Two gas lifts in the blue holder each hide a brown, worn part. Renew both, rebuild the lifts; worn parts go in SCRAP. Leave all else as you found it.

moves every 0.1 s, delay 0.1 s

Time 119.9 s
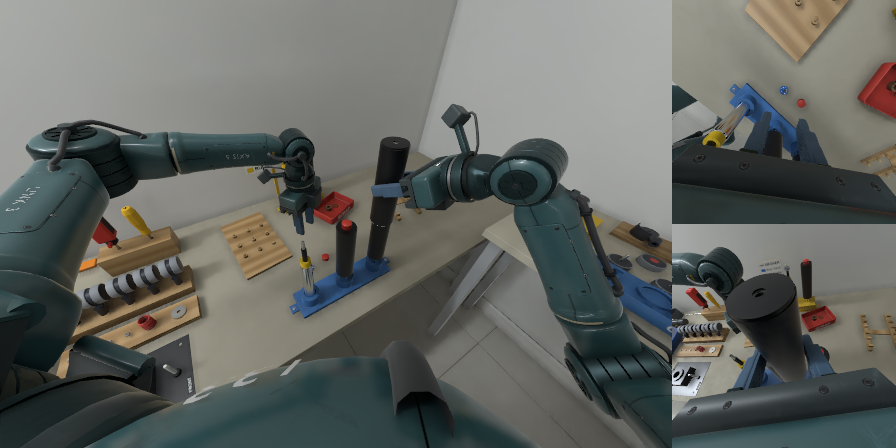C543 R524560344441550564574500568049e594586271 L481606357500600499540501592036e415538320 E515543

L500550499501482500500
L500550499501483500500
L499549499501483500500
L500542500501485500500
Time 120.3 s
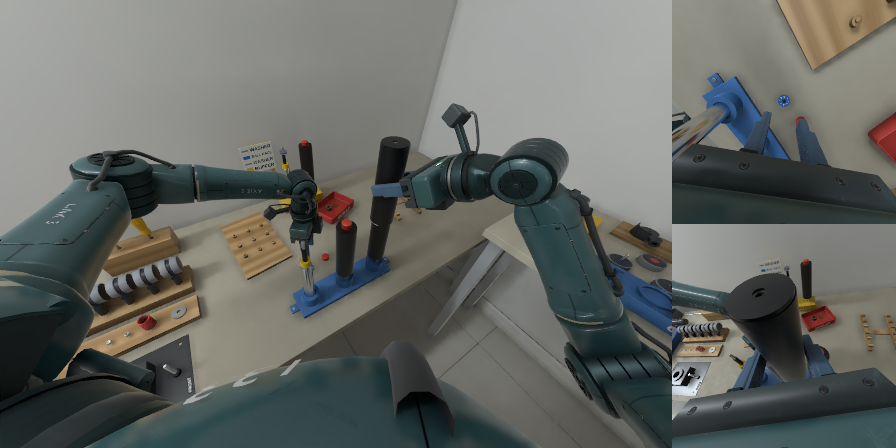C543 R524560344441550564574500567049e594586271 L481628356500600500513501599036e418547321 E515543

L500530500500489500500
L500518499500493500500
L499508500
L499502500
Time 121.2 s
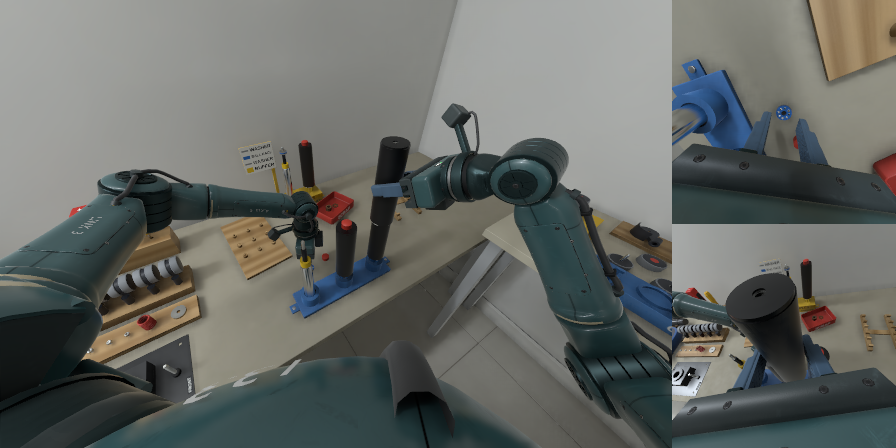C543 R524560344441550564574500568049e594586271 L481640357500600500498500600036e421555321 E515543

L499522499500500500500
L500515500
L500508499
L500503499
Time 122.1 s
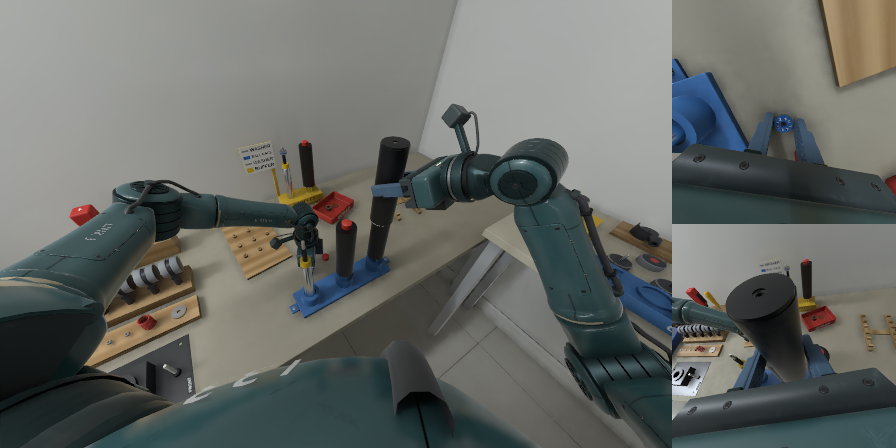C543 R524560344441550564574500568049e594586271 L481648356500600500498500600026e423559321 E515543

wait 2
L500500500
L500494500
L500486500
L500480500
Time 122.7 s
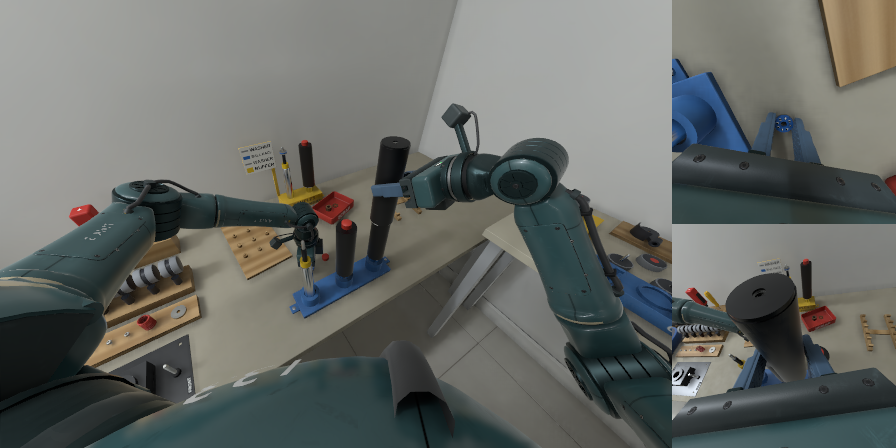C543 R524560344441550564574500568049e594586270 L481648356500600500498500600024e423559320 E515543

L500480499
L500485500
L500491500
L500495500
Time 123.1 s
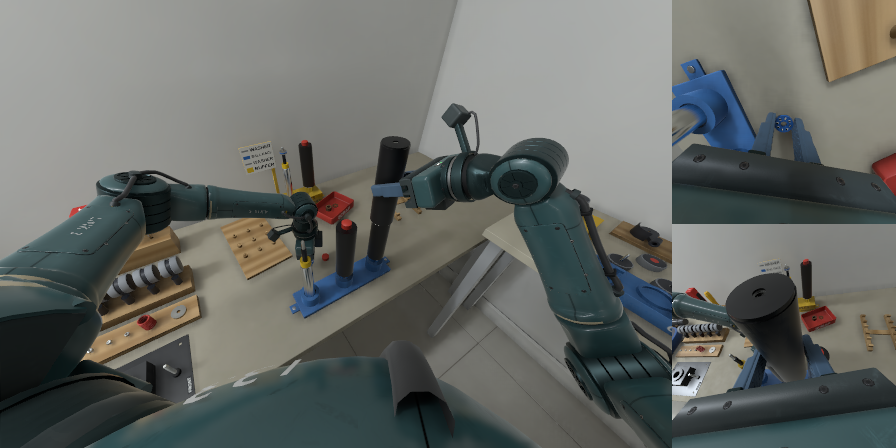C543 R524560344441550564574500568049e594586271 L481640356500600500498500600024e421555321 E515543

hold
hold
hold
hold
L501489500500504500500
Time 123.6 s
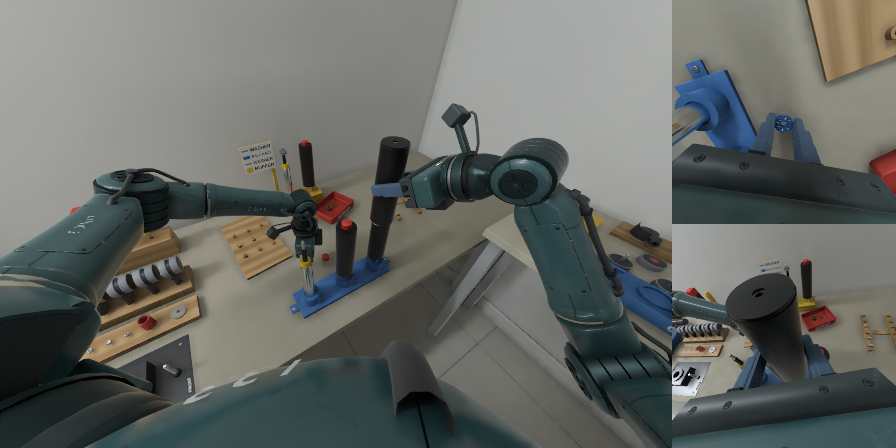C543 R524560344441550564574500568049e594586271 L481639356500600500498500600024e421554321 E515543

L501477500500508500500
L500465500499512500500e494480501
L500458500499515500500
L500453500500516500500
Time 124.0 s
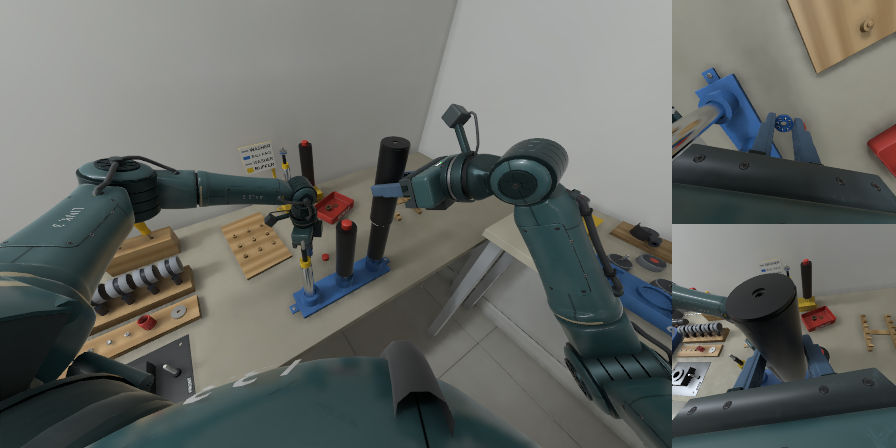C543 R523560344441550564574500568049e594586270 L481627356500600500512500599024e419550321 E515543

L500452500500516500500
L500451500499517500500
L501452500499517500500
L501453499500517500500
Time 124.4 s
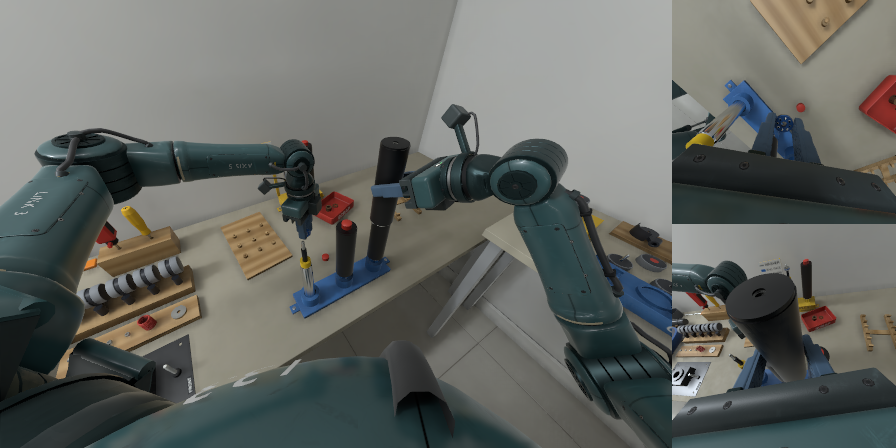C543 R524560344441550564574500568049e594586270 L481606356500600500537500593024e416540320 E515543

L501454498500517500500
L501458493500516500500
L501464487500516500500e496481496
L502472479500517500500e496484496
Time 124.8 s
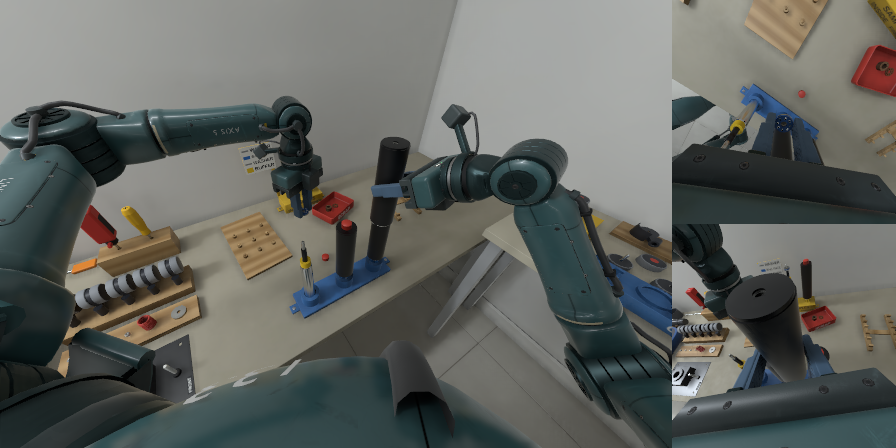C543 R524560344441550564574500568049e594586270 L481586354500600500559500580024e414532319 E515543

L503480471499517500500
L504489463499517500500
L504497459500516500500
L503502462500513500500
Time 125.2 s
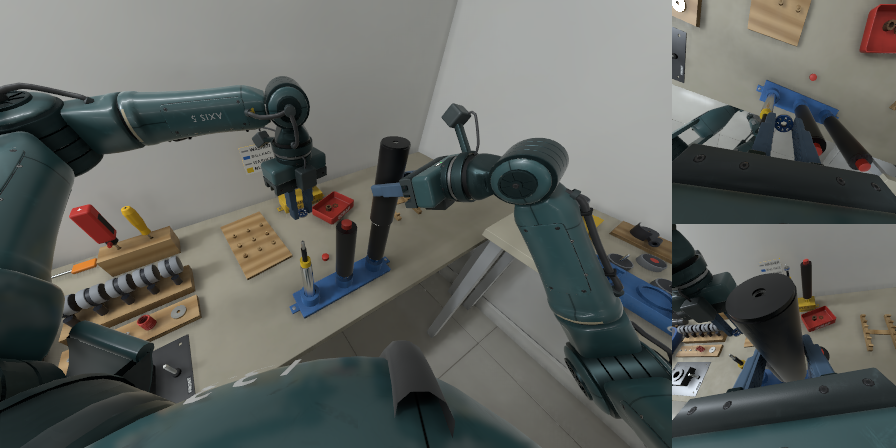C543 R524560344441550564574500568049e594586271 L483579340500600500578500562024e411527317 E515543

L502506471499509500500
L502510483499506500500
L501511493
L501508498
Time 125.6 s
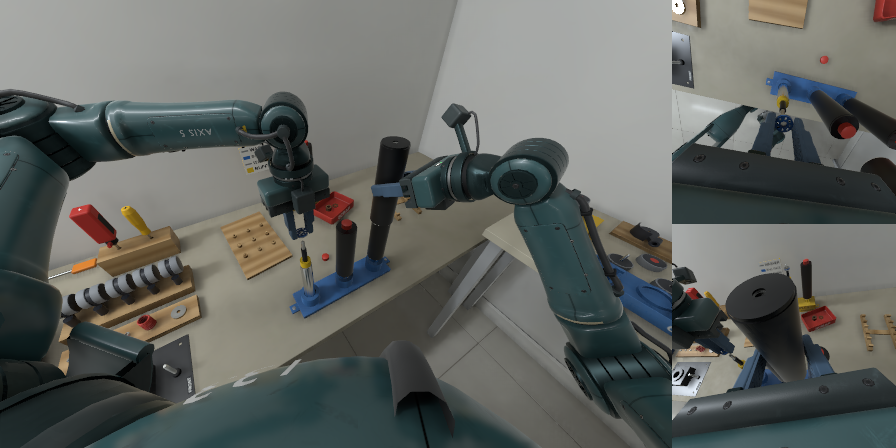C543 R524560344441550564574500568049e594586271 L484582330500600500586500552024e409528316 E515543

L500503500
hold
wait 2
L499504500
L499508500
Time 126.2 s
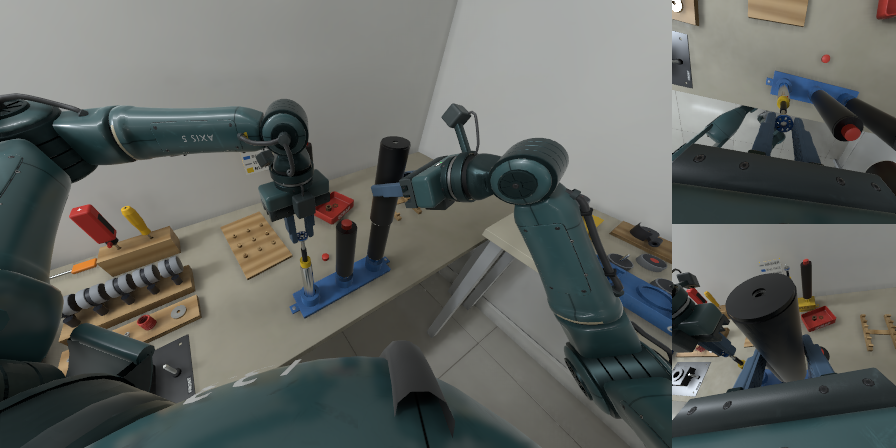C543 R524560344441550564574500568049e594586271 L484583329500600500586500552024e409529316 E515543

L499509499
L500507499
L500504500
hold
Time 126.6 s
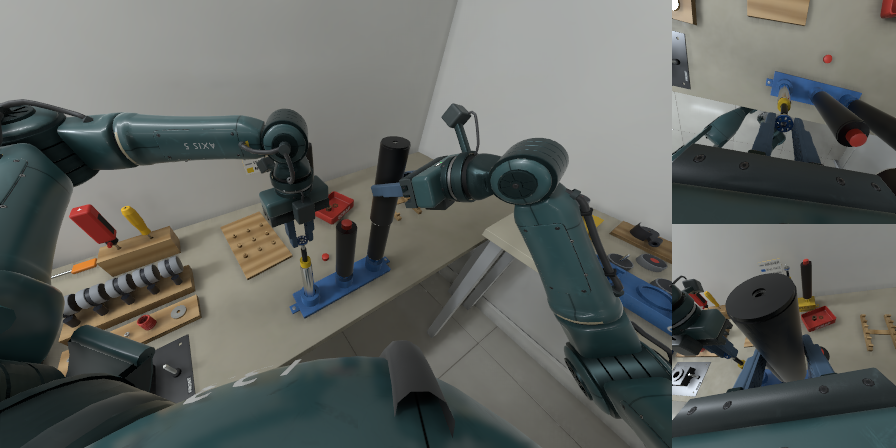C543 R524560344441550564574500568049e594586271 L483587329500600500586500552024e409531316 E515543

hold
L500504500
L500509500
L500510499
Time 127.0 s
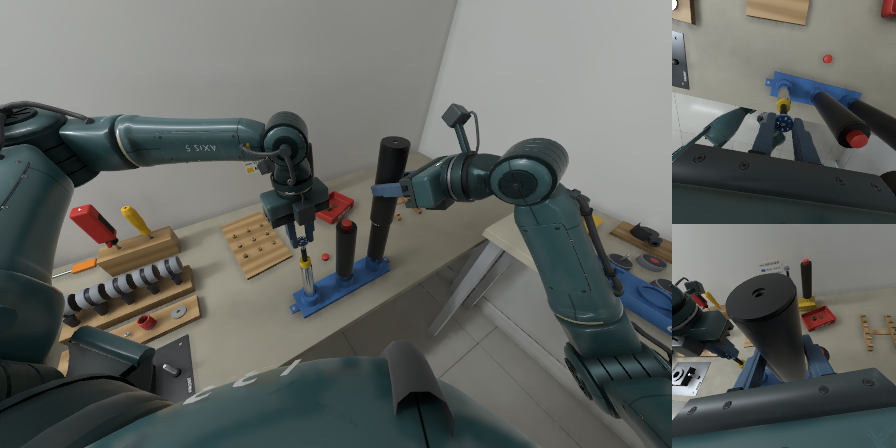C543 R524560344441550564574500568049e594586271 L483588330500600500586500552024e409531317 E515543

L500509499
L500506500
hold
hold
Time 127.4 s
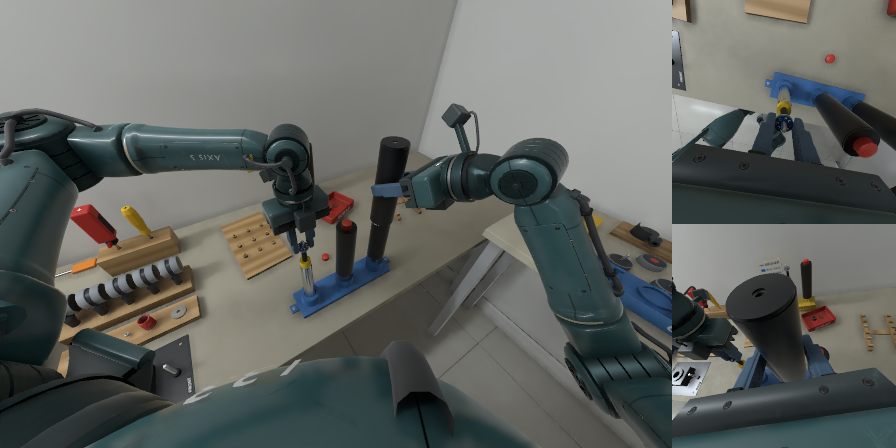C543 R524560344441550564574500568049e594586271 L483592329500600500586500552024e409533317 E515543

hold
L500499500500500500512
hold
hold
hold
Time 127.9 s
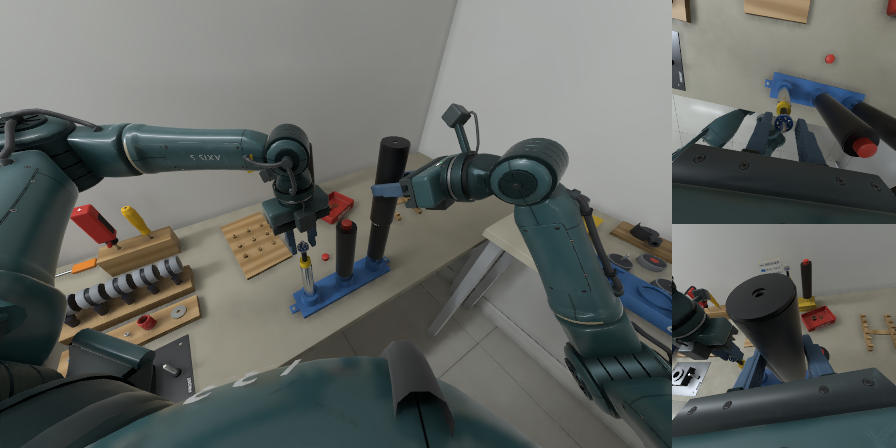C543 R524560344441550564574500568049e594586271 L483591330500600500586500552033e409533317 E515543

L500495500
L499484501500501500500
L496480506500503500500
L492486515500506500500
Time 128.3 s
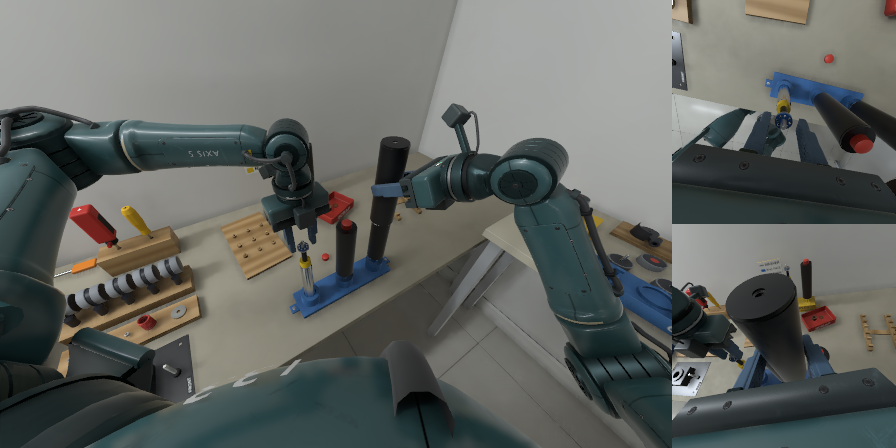C543 R524560344441550564574500568049e594586271 L483588330500600500586500551036e409532316 E515543

L488493526500510500500e496496497
L484499534500514500500e495499497
L486507535500516500500e499504500
L491517532500517500500
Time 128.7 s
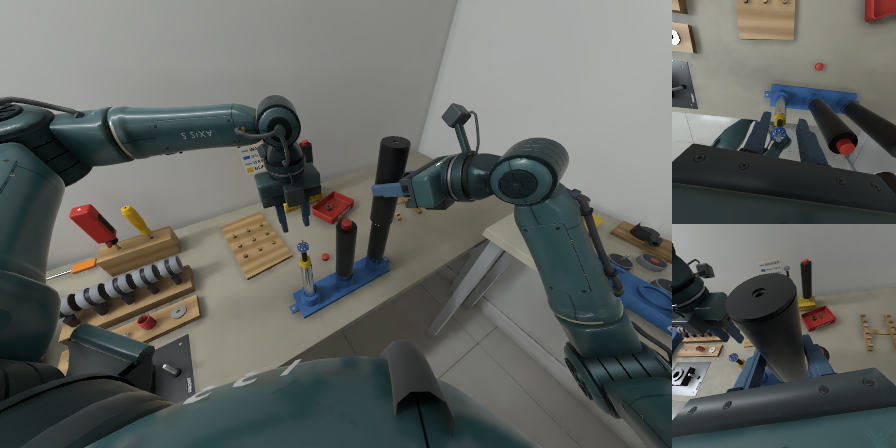C543 R524560344441550564574500567049e593586271 L478584340500600500592500538036e407530315 E515543

R495499498 L498527528500518500500
R485499495 L506534522501519500500
R472498492 L511539517501519500500
R461498489 L514543514501518500500
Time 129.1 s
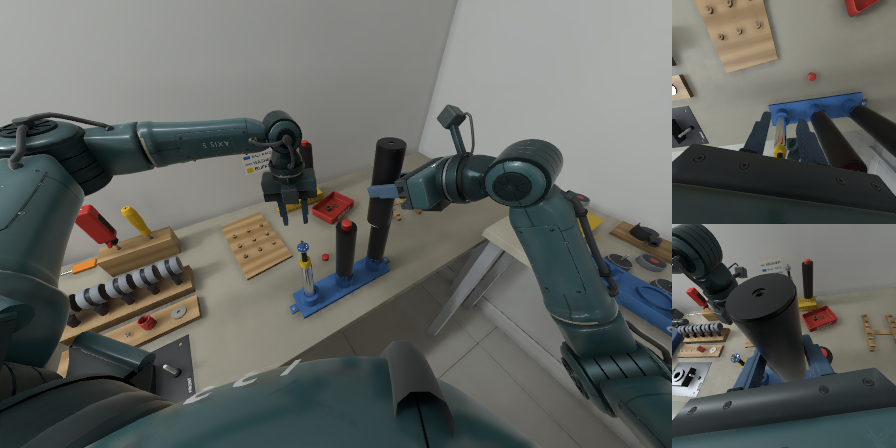C543 R522560343442550564574500567049e592586271 L477593352500600499599500516036e410536318 E515543

R455498488 L515545514501518500500
R453498487 L515545513500518500500
R452498486 L516545513500518500500
R453498486 L516545513501518500500
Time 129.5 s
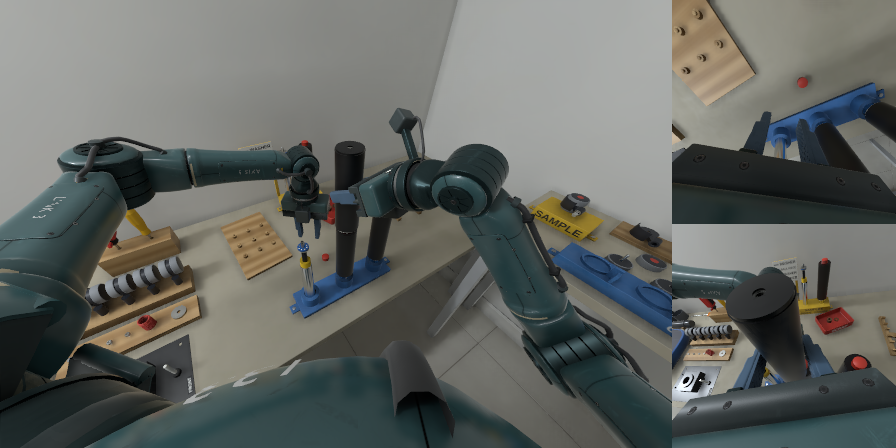C543 R502560338442550564574500567049e580586277 L484615359500600499599500484036e420545322 E515543

R459499488 L515543512501517500500
R469502491 L514540512501516500500
R481508494 L512531509500512499500
R491515496 L508521506500508499500
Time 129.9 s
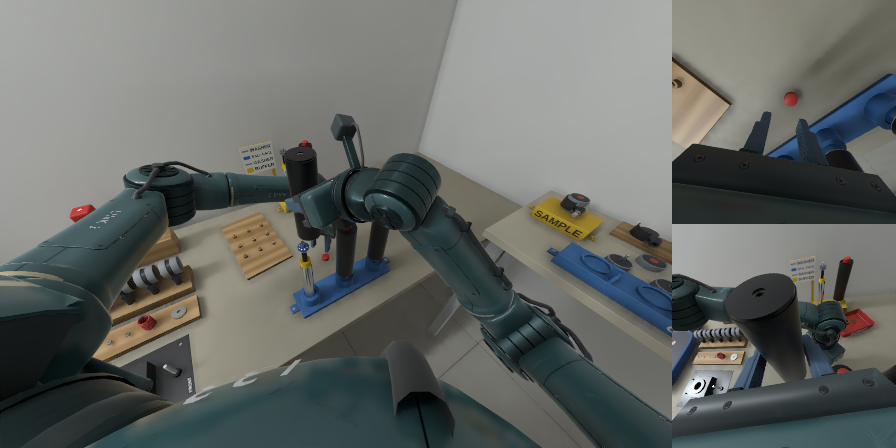C543 R484560333442550564574500567049e568586281 L491634365499600500591500459036e432555324 E515543

R497519498 L504510504501505500500
R500522499 L502504501
R501527500
R500536499 L500500500
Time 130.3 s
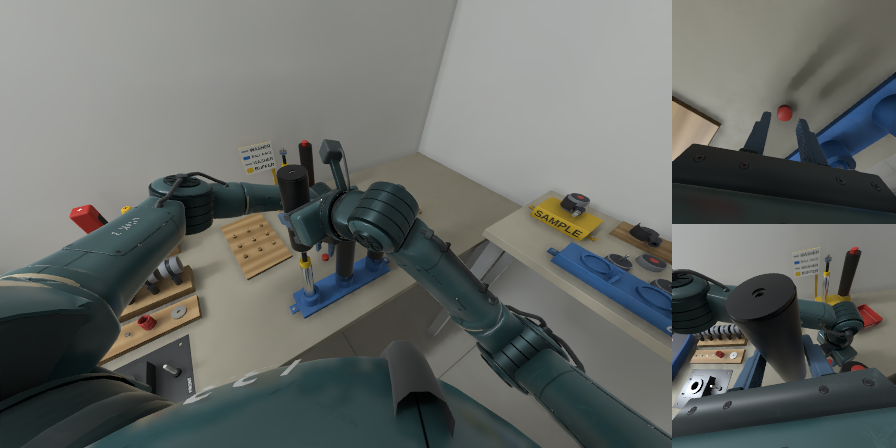C543 R481569332441550564574500567049e568590278 L493640366500600500587500451036e437558324 E515543

R500543499
R500548499
R500547498
R500543498
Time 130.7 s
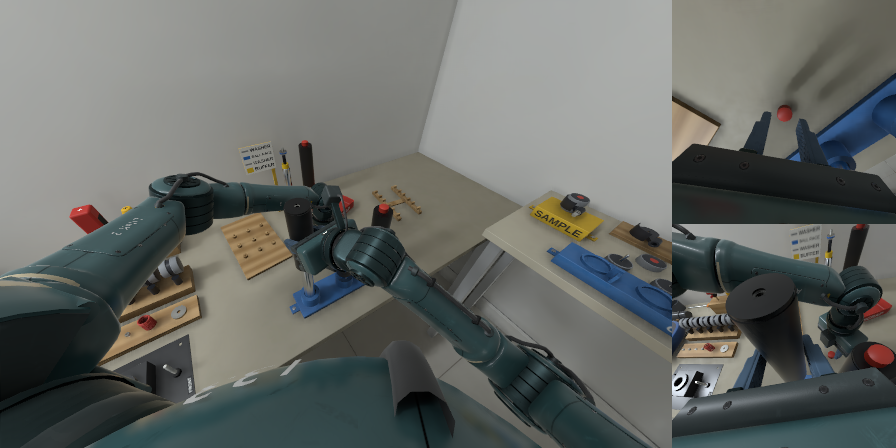C543 R481588332441550564574500567049e572598268 L493640367500600500587500452036e436558324 E515543

R501535499
R501523499
R500510499
hold
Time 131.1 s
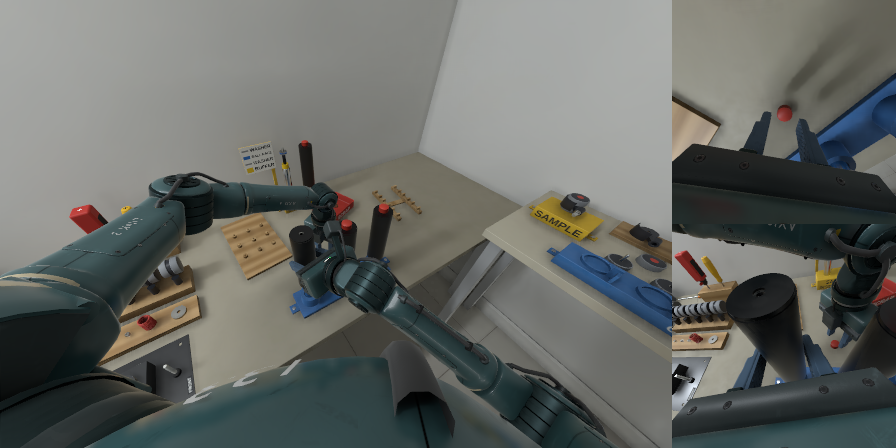C543 R481603332442550564574500567049e574603260 L493640366500600500588500452036e436558324 E515543

hold
hold
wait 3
R500498500
hold
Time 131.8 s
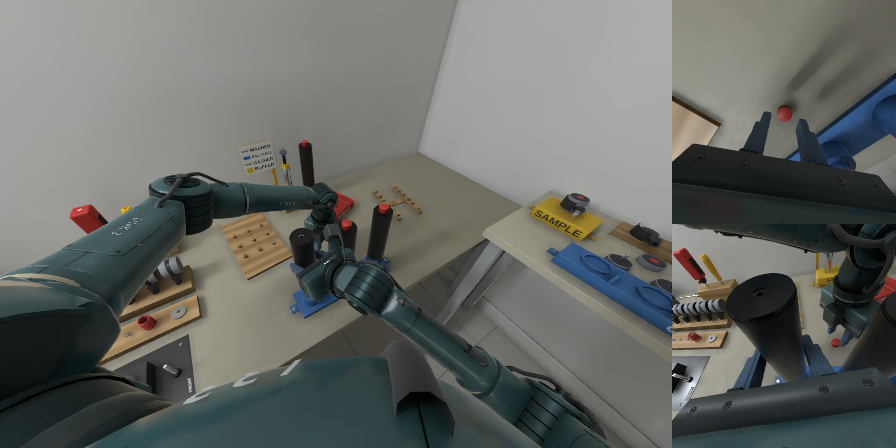C543 R481604332442550564574500567049e574604260 L493640367500600500588500452036e436558324 E515543

hold
hold
R500502499 L500509499500500500497
R500505499 L500518499
R501507499 L500518499
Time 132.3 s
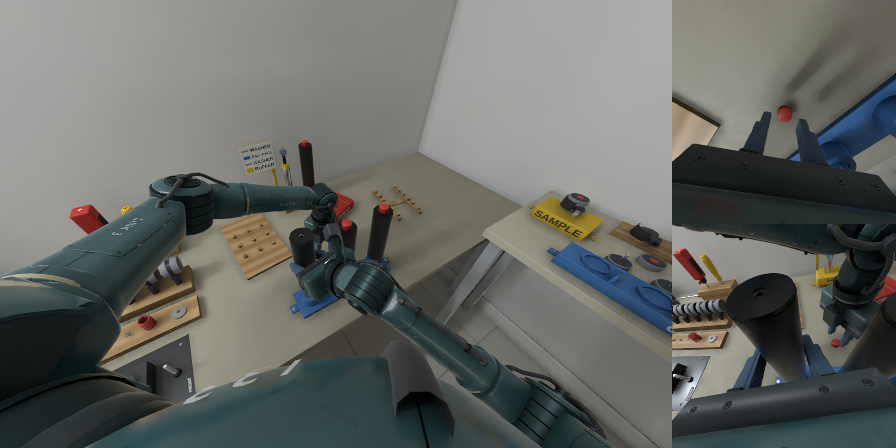C543 R481604332442550564574500567049e574604260 L493642366500600500588500452035e437559324 E515543

R501506499 L500512500
R500505499 L500506500
R500505500
hold
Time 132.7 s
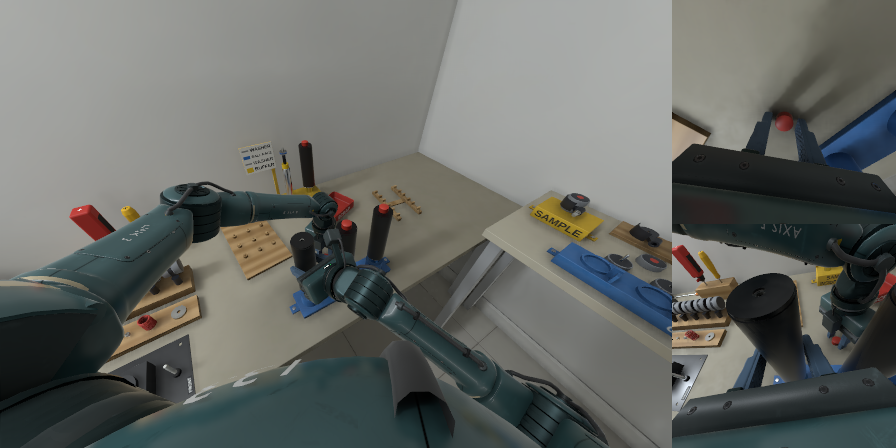C543 R481607331442550564574500567049e574604258 L493648366500600500588500452033e439562323 E515543

hold
hold
L500500500500500500467
hold
